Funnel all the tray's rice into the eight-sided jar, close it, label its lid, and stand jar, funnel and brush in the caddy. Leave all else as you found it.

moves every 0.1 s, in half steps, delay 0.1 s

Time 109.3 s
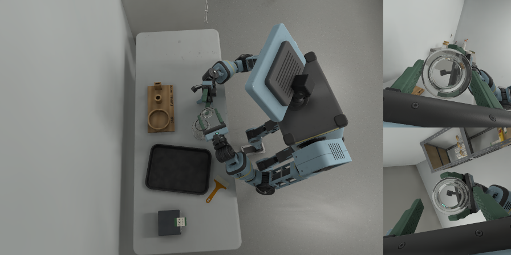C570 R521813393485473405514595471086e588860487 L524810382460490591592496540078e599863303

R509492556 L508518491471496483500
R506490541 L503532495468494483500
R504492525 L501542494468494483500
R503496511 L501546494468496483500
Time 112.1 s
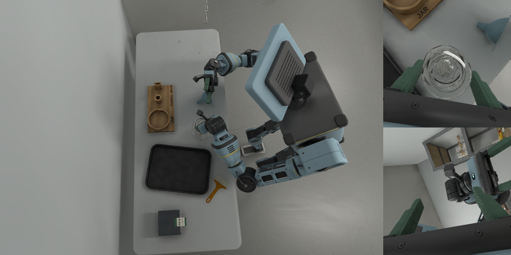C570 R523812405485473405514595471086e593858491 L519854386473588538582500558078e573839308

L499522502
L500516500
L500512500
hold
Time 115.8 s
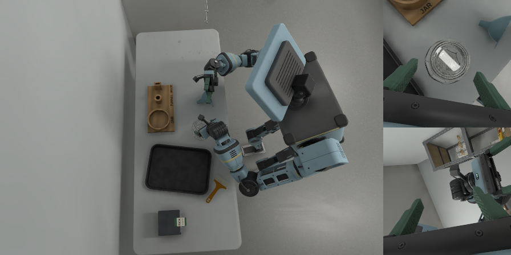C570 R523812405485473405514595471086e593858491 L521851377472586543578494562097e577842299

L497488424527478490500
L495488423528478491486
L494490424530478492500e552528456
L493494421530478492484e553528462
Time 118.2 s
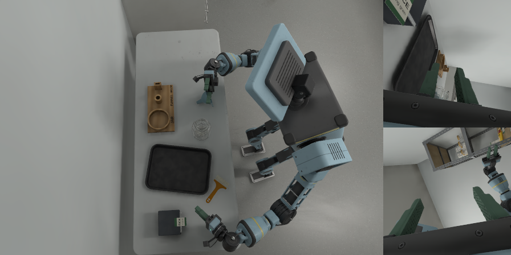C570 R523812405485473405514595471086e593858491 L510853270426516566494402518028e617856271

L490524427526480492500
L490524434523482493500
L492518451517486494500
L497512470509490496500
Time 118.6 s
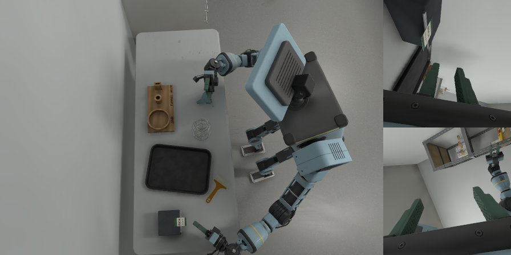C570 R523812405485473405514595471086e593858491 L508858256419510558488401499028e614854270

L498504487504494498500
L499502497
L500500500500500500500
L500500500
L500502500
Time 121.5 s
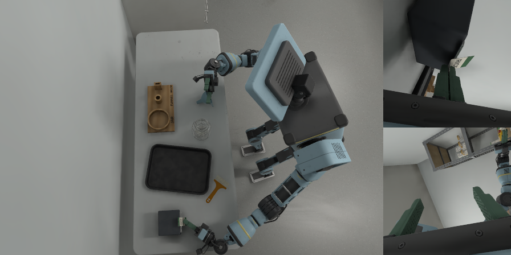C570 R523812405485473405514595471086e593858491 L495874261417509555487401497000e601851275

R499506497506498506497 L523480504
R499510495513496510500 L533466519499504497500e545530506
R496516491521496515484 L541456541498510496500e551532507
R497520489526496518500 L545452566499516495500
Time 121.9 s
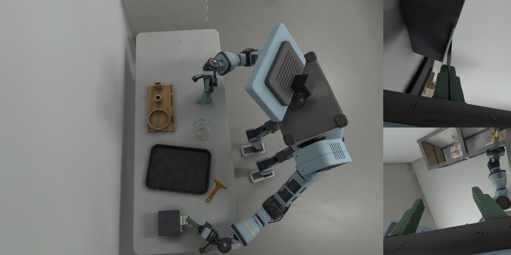C570 R523814403489481402507598481069e589856493 L502867265419511557485401498000e611857276

R497522486529496517478 L541450585498520492500
R495522485528496519500 L534454595496522491500
R494522487530496520476 L531460600498524492500
R494522487531496518500 L528466602498524492500e509508508
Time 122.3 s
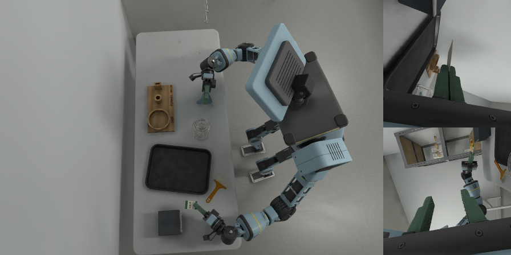C570 R522819400493502400492600503033e581848498 L511857286430518569479402503000e619860276

R494520487528496519480 L524470605496522491500e503508511
R494520487528496519500 L521472606498522492500e497506510
R494520487530494520485 L523474607498522492500e489502510
R493520489528494519500 L521476606496522491500e484500511
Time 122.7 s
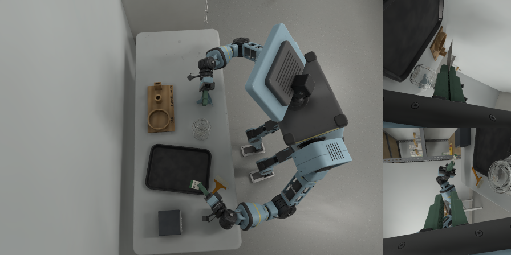C570 R520823397495524403477594524000e573841501 L516850309443524579473404509000e619862279

R492520490528496519500 L519478605496522491500e476500513
R492522490531496518500 L518482606496522491500
R493520491529496517500 L517484605498522492500
R493520491528496519500 L514486606498522492500
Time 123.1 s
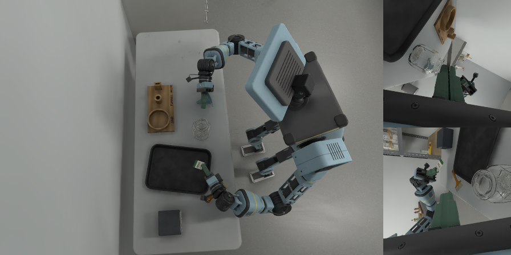C570 R519828394493544410463582543000e565835500 L520846333459529586469407517000e613862282

R492520490530496520500 L515488609496522491500
R492520490528496519500 L513490608496522491500e453496540
R493520491528496519500 L510492608498522492500e451496548
R492520493530494520500 L506498608496522491500e450492549
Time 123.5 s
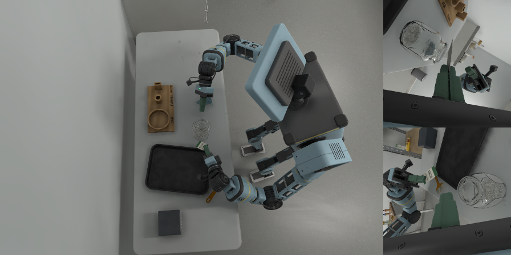C570 R517833392488561422450564558000e558832496 L523844357476534591466409525000e602861291

R491520495528494519500 L502504603496520491500
R491520495528496519500 L497510598498520492500
R493522496528496519500 L495516587498518492500
R493520496528496519500 L494512561497512493500
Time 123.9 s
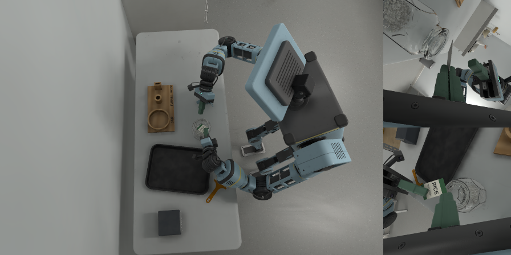C570 R515837391480575436440542568000e552830491 L523846379493537593464412532000e592857302

R493520496530496520500 L496508537498506496500
R493520496531496518500 L498504515
R494520499529496517500
R493518500526496518500
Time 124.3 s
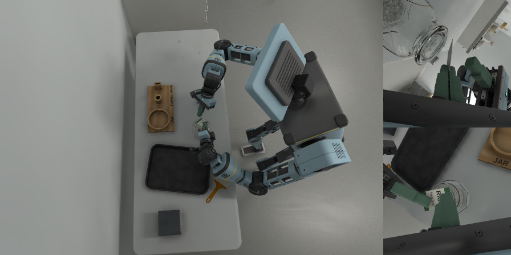C570 R514842390470584454434516573000e546829484 L522847384496538592464413534000e589856305

R494516499523496516500 L500500500
R496512500517496510500
R498508499510498506500
L500500500500502500500
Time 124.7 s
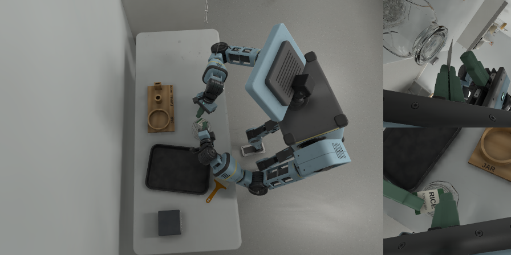C570 R512845390463586465431501572000e543829480 L522847384496538592464413534000e589856305

R500502500502500501500
hold
R500500500
L500502500
L500508500
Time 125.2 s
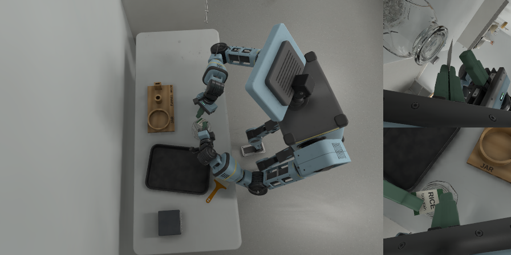C570 R512845390463586465431500572000e543829479 L522847384497538592464413535000e589856305

L500518500
R500508496 L498524499
R503516490 L497524501
R504524486 L499522502
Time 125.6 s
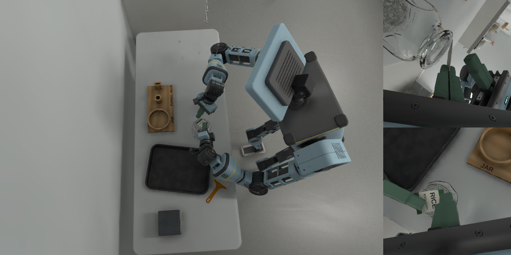C570 R513846389463586465431500572000e543830479 L522851384497538592464413535000e590857305

R505526484 L502518501
R504526486
R502522492
R502520497 L498500499
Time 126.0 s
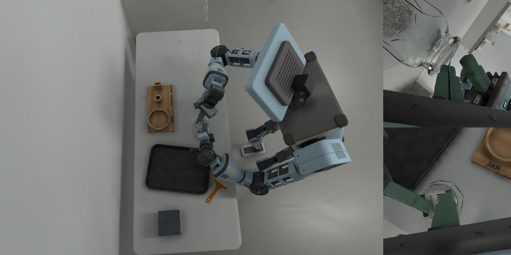C570 R513851386463586465431500572000e544833477 L522854384497538592464413535000e591858305

R501520498
R501516498 L500500500
R500512500
hold
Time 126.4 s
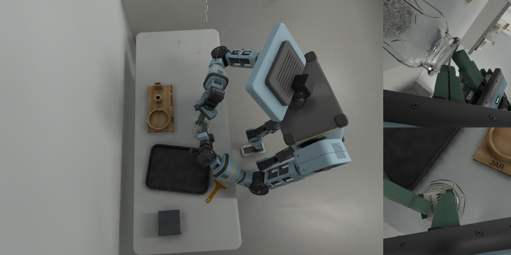C570 R514854386463586465431500572000e545834477 L522854384497538592464413535000e591858305

hold
L502500501500500500510
L502500501500500500509
L503504499
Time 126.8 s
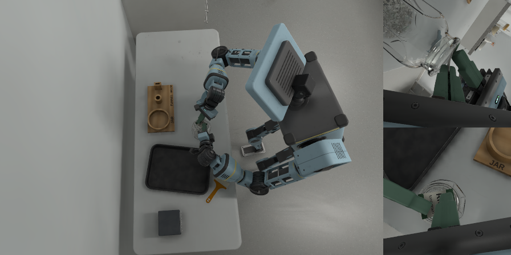C570 R514854386463586465431500572000e545834477 L522853384496538592465413534009e591858305

hold
hold
hold
L510504492
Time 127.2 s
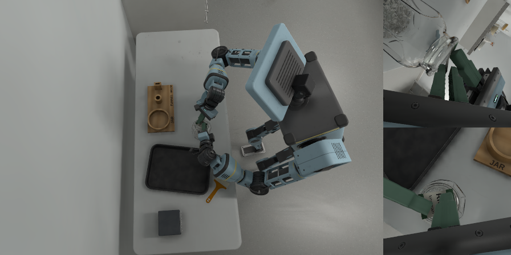C570 R514854386463586465431500572000e545834477 L522853384496538592465413534008e591858305

L517502482
L525500473e521512484
L530496465
R501502498 L538488460
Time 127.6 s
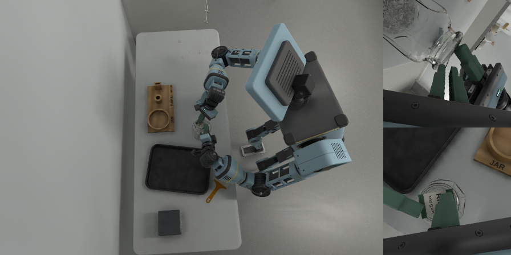C570 R514854386463586465431500572000e545834477 L526853380496538592464413534008e596860302

R506494494 L543478456
R515494483 L543470456
R520498477 L540468461
R515508486 L529476471
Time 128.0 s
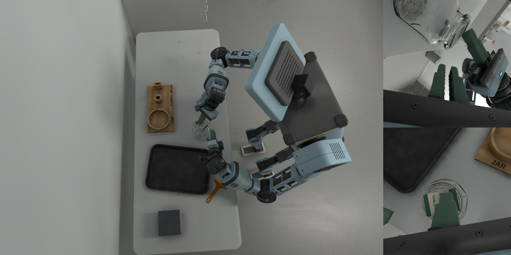C570 R516854383463586465431500572000e543835474 L535848370496539592464413535008e602861293

R506512494 L517486482
R500510500 L507494492
R500508500
R502502497
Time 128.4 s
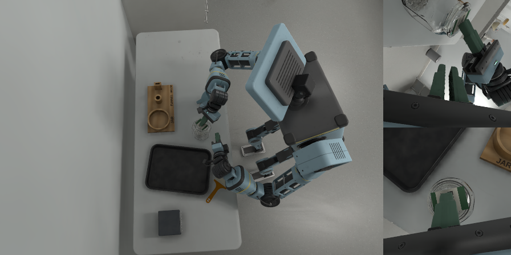C570 R517854382463586465431500572000e544836473 L539845367496538592464413535008e603861291

R506494494
R514494485
R518498481
R514508485
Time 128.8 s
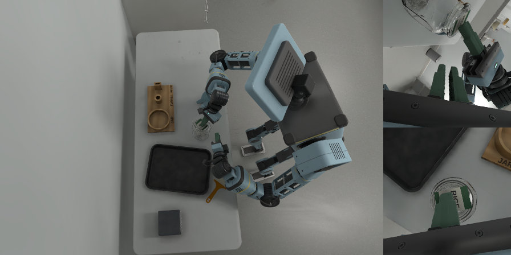C570 R519854380463586465431500572000e543836470 L539845367497538592464413535008e603861291

R506512494
R503510499
hold
hold
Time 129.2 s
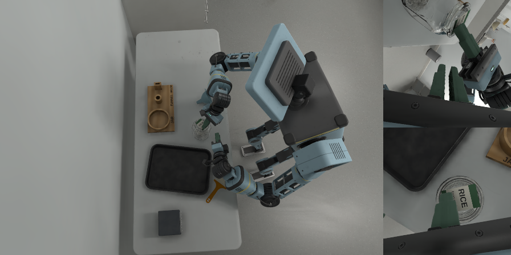C570 R520854379462586465431500573000e543837470 L539845367497538592464413535008e603861291

L500500500
R503508499 L501500498
R501498498 L503498490499502502500
R500482500 L507494476496502507500
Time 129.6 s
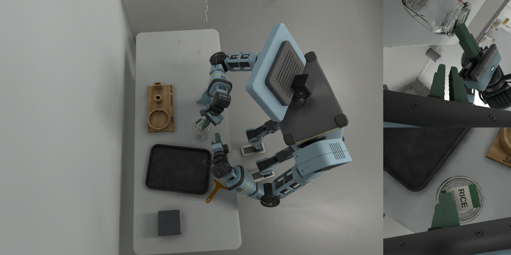C570 R520854379463586465431500573000e543837469 L539845367497538592464413535008e603861290

R491452504497496501500 L514490453492504514500
R480434514493492503540 L523488434489506519500e520490458
R463438531488486509540 L527488419487508522500e527486451
R452452550481478512540 L530490411486510524500e534482443
